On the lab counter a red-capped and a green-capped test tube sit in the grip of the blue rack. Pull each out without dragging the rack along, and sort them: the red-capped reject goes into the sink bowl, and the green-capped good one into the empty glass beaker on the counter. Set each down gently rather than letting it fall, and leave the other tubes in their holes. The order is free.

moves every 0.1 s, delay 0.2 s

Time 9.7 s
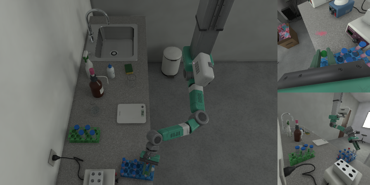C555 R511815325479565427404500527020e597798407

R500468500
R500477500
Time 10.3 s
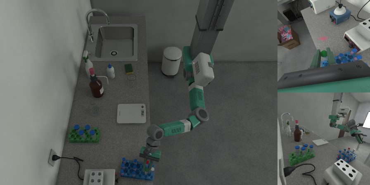C555 R511800325479565427404500527020e595790407

hold
R499500501
R499499506500501500500
R498498512500502500500
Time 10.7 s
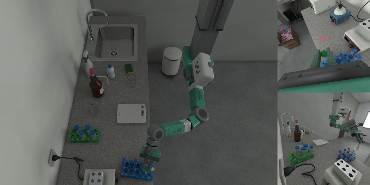C555 R511800324479565427404500527020e595790407

R497498522500504500500
R494496532500505500500
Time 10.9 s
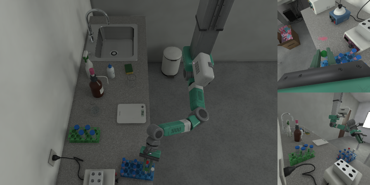C555 R510800326479565427404500528020e595790407

R492495543500507500500
R491493551501508500500e513499500
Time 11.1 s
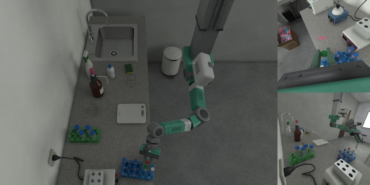C555 R510799331476565427405500531020e599791407

R491493555501509500500
R491493556501509499500
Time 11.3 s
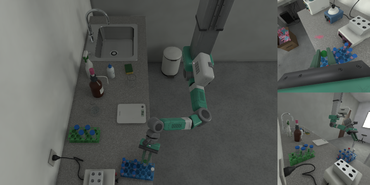C555 R508798338474564428406500535020e600792407

R490494556500509499500
R490495557500509500500
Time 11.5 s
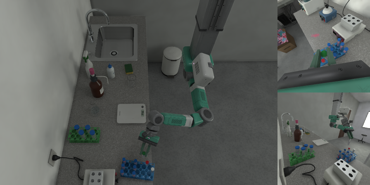C555 R506796353468564431409500542020e604792407

R491495557501509500500
R491494558501509500500
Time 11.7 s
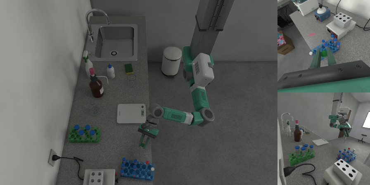C555 R504795362465564432411500546020e604792407

R491495558501509499500
R491496557500509499500
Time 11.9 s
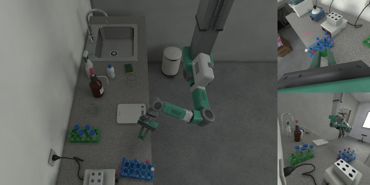C555 R502794377459564435415500553020e604792407

R491496558500509500500
R491496558501509500500
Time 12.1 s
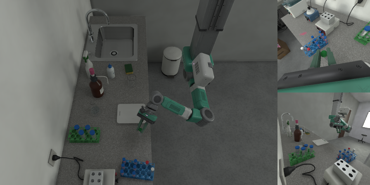C555 R500793389456565438419500558020e602791407

R491497558501509500500
R491498559500509500500e484476501
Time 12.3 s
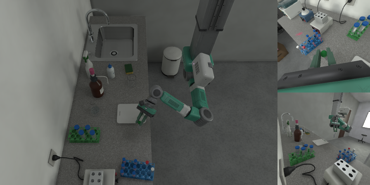C555 R499792398452564440422500562020e601791407

R492499559500509500500e484470502
R493499558501509499500e483466503
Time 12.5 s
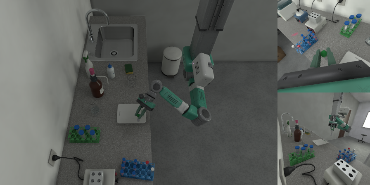C555 R497791413448564444427500568020e596787407

R492500559501509499500e476472504
R493501558501508500500e474470507
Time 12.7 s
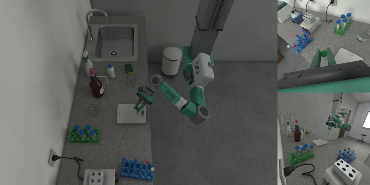C555 R496791422445564446430500571020e594783407

R494502558501508500500e473469509
R495503558500509499500e467475511
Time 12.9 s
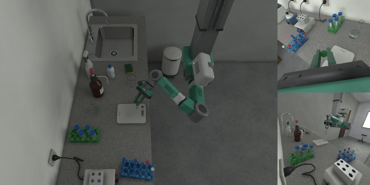C555 R494791437442565451436500577020e587774408

R494504558500509500500e460484513
R494505559500509500500e457485516
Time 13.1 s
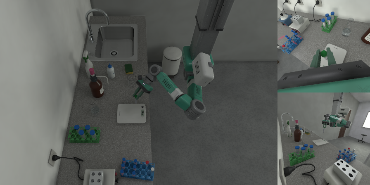C555 R493791446440564453439500579020e584770409

R496507559501508500500e461474521
R497509557501508500500e463472525
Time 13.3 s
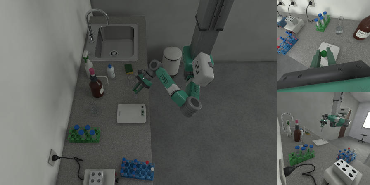C555 R492792458437564457444501583020e576767412

R498510555501507500500
R498511552500507499500
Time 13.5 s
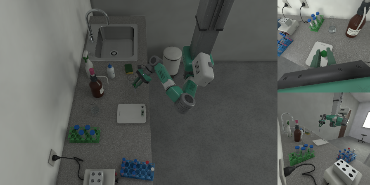C555 R491794471434564461449500586020e567761416

R499512545500506499500
R500511536500505500500
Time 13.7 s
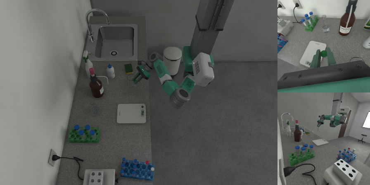C555 R490796485432565465455500589020e554756425

R501508525
R501505516500502500500
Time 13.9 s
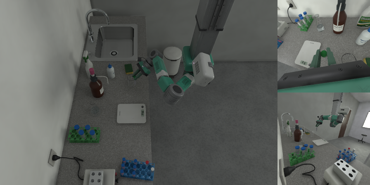C555 R490798492431565467458501591020e550756427

hold
R500501502
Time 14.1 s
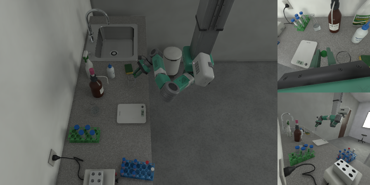C555 R490800498430565469460501591020e545755431

hold
R500500500
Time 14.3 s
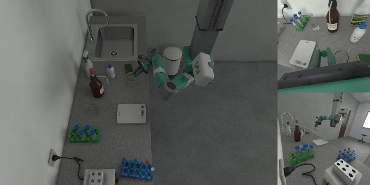C555 R491801500430565469460501592020e544755433

hold
hold
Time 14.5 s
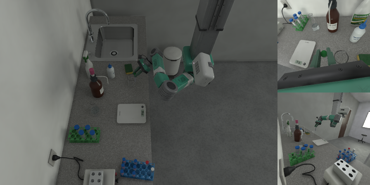C555 R490801500430565469460501592020e544755433

hold
hold
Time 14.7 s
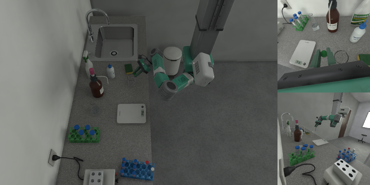C555 R491801500430565470460501592020e544755432

hold
R498499504
R496498509
R492495518
R488494525501500500500
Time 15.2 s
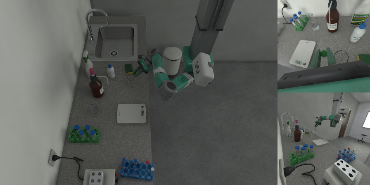C555 R490801500430565470460501592020e543755433

R486497530
R486503530
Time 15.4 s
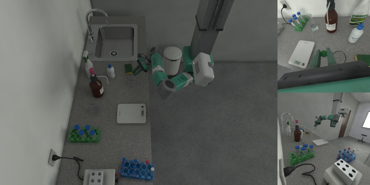C555 R489800504430565469460501592020e540754436

R490517522
R495531511
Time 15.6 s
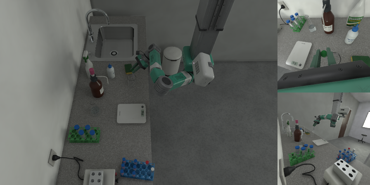C555 R486799510430565470460500592020e536753442

R499538504
R500537501
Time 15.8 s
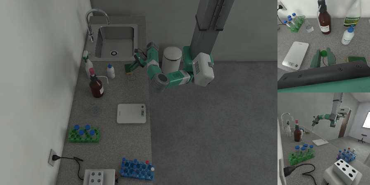C555 R483804516430565470460500592020e529756448

R500533501e493512502
R501528500
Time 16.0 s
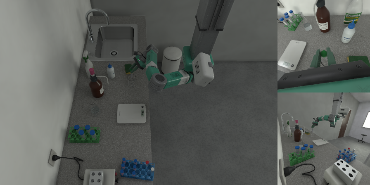C555 R483812516430565470460500592020e527760449

R501523500
R500519500
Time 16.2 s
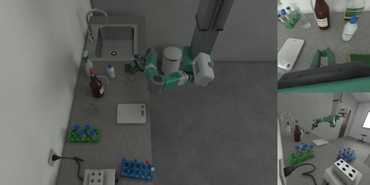C555 R483817516430565470461500592020e527761449

R500515500
R500512500
